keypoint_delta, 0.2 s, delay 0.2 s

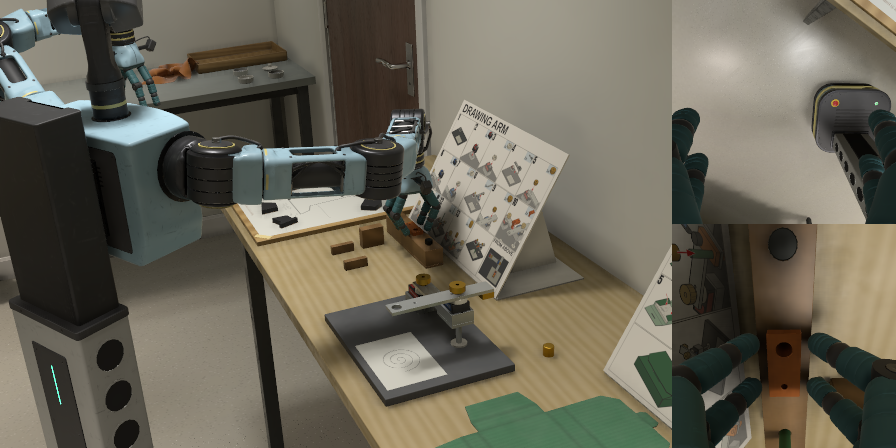R 105 774 1728, 0 100 0, -94 0 -33, 33, tips 18 -24 131, 19 24 131, -19 25 131, -19 -25 131. L -526 540 2043, 0 100 0, 77 0 -64, 112, tips 19 66 131, 19 -66 131, -19 -66 131, -19 66 131. Base. Camera 830, -3 40 91, 100 8 0

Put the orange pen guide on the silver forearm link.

R500500500490500497510500504t500506500i500496500m500495500r500505500 L500500500 B500500500
